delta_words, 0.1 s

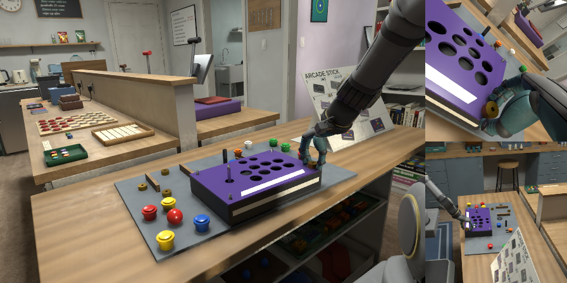R 232 278 623, 1 100 -1, -32 1 95, 29, tips 13 18 104, 20 60 105, 5 60 105. Base. Camera 358, -2 31 95, 100 6 0

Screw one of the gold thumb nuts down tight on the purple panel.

R left 1 up 2 away 2 tipaway 1 ccw 27 close 1t500500500i500500500m500500500 B500500500
